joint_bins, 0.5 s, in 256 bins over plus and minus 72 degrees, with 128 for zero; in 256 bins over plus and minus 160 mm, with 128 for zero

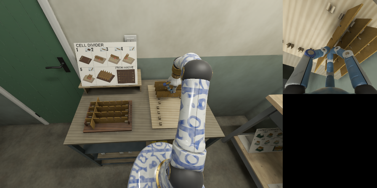R joints 12 44 0 79 0 57 -11, 599 -117 99, 0 -1 -100, 100 -1 0, 0, tips 0 -8 146, 5 4 146, -5 4 145. Torso joints 539. Base. Head -3 49. Camera 18 147 741, 66 -3 -75, -5 -100 0

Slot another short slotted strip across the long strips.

124 111 130 128 127 145 127 77 128 128 128 128 128 128 128 128 128 128 128 128 128 128 128
